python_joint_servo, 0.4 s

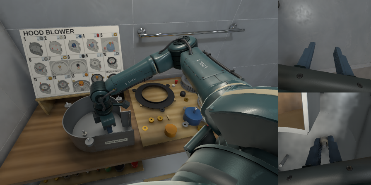R joints 93 39 -113 106 -94 68 -9, 430 -158 833, 1 1 -100, -97 23 0, 16. L joints -10 31 -90 30 -67 16 -149, -144 375 396, -42 -10 -90, -75 59 29, 41. Torso joints 374. Base. Head -40 40. Camera 95 -54 1312, 59 -49 -64, -64 -77 0
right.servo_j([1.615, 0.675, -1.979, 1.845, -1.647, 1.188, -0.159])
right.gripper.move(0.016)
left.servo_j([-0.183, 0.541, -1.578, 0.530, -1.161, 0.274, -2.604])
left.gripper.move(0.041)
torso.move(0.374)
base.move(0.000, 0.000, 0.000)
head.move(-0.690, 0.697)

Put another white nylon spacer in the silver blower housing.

right.servo_j([1.595, 0.669, -1.985, 1.833, -1.663, 1.174, -0.158])
right.gripper.move(0.008)
left.servo_j([-0.183, 0.542, -1.579, 0.530, -1.161, 0.274, -2.603])
